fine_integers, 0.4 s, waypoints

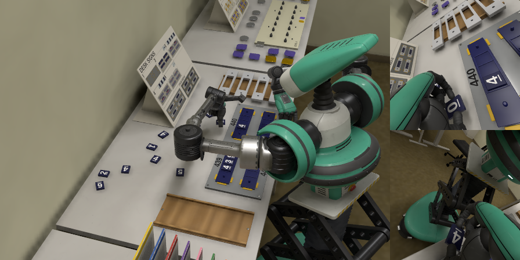R 340 -195 825, -1 0 -100, -95 31 0, 21, tips 17 22 107, 17 70 108, 6 45 63, -10 43 56, -22 42 51. L 532 3 822, -9 1 -100, -68 73 7, 15, tips 18 -26 107, 17 -66 108, 6 -45 63, -10 -43 56, -22 -41 51. Base. Camera -546 1163 2023, 57 -54 -62, -68 -73 0
34023,-19492,82509,18366,-25408,-5,2067,1725,2168,10701,1687,6984,10767,623,4487,6273,-1015,4321,5566,-2220,4176,5059,53227,318,82249,11183,-28509,-673,1493,1765,-2575,10691,1725,-6612,10824,633,-4525,6286,-1007,-4328,5571,-2182,-4149,5100,0,0,0

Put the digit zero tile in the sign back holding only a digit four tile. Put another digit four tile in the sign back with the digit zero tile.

32477,-23061,82450,19163,-24719,47,564,1746,2933,10448,1809,6090,10451,623,4489,6264,-1044,4258,5592,-2173,4181,5090,50942,-10267,81669,8377,-29234,-886,0,1717,-3234,10436,1863,-5715,10449,635,-4450,6252,-1038,-4273,5582,-2112,-4061,5185,5,28,-8
